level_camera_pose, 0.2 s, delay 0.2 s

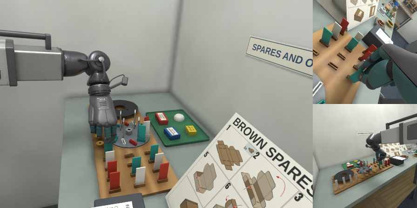R -113 388 533, -2 100 5, 37 5 -93, 0, tips 16 41 122, 23 58 122, 7 53 123, -8 28 67, -17 30 58. Base. Camera 1335, 4 43 90, 100 -9 0
R472597383498600505537505407000t500500500i500500500m500500500r500500500l500500500 B500500500

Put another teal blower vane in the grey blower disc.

R478590396498600504562504421000t500511494i499497499m498491496r500500497l500501499
